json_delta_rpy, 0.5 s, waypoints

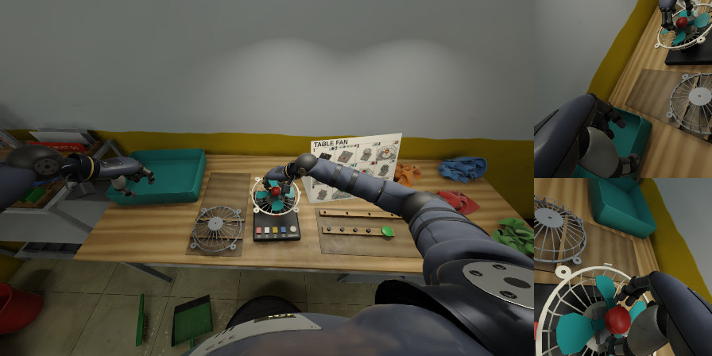R 541 -140 149, 0 -3 -100, 70 71 -2, 53, tips 15 13 124, 24 80 125, 6 81 125, -10 41 66, -22 39 59. L 531 298 304, 6 6 -100, -68 74 0, 26, tips 15 -19 124, 15 -76 125, 6 -44 74, -10 -40 66, -21 -39 60. Camera 125 -16 751, 62 -13 -77, -21 -98 0

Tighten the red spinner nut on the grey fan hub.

{"right": {"position": {"x": 1.6, "y": -1.7, "z": 0.7}, "rotation": {"roll": 0.5, "pitch": -0.3, "yaw": 52.1}, "thumb": {"thumb_x": -0.1, "thumb_y": -0.1, "thumb_z": 0.0}, "index": {"index_x": 0.0, "index_y": 0.2, "index_z": 0.0}, "middle": {"middle_x": 0.0, "middle_y": -0.2, "middle_z": 0.0}, "ring": {"ring_x": 0.0, "ring_y": -0.1, "ring_z": -0.7}, "little": {"little_x": 0.2, "little_y": 0.0, "little_z": -0.3}}, "left": {"position": {"x": 0.3, "y": 0.4, "z": -0.3}, "thumb": {"thumb_x": -0.1, "thumb_y": -0.2, "thumb_z": 0.0}, "index": {"index_x": 0.0, "index_y": 0.0, "index_z": -0.1}, "middle": {"middle_x": 0.0, "middle_y": -0.1, "middle_z": 0.2}, "ring": {"ring_x": 0.0, "ring_y": -0.1, "ring_z": 0.1}, "little": {"little_x": 0.3, "little_y": 0.1, "little_z": 0.0}}}
